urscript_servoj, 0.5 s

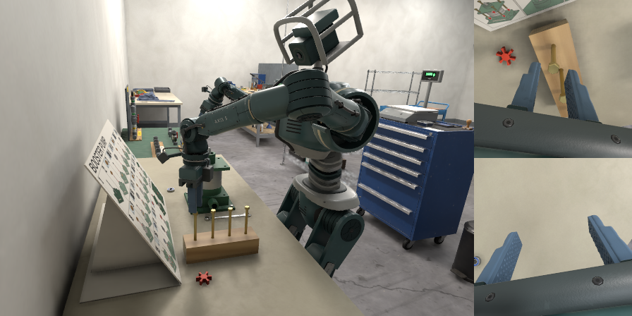R joints 135 113 -114 131 -118 100 -123, 317 -516 254, 35 -35 -87, -71 -71 0, 79. L joints 112 37 -124 100 105 -68 24, 472 186 158, 0 0 -100, -51 -86 0, 30. Torso joints 433. Base. Camera 596 924 523, -29 -91 -29, -96 29 4
servoj([2.3611, 1.9748, -1.9832, 2.2813, -2.0617, 1.7533, -2.1420]) # right
rq_move(71) # right
servoj([1.9508, 0.6471, -2.1573, 1.7377, 1.8289, -1.1916, 0.4203]) # left
rq_move(185) # left
set_torso([0.433])
set_base([0.000, 0.000, 0.0000])

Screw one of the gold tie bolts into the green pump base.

servoj([2.3598, 1.9743, -1.9835, 2.2810, -2.0618, 1.7530, -2.1409]) # right
servoj([1.9193, 0.6399, -2.1623, 1.7282, 1.8057, -1.1686, 0.4353]) # left
set_base([0.000, 0.000, 0.0002])
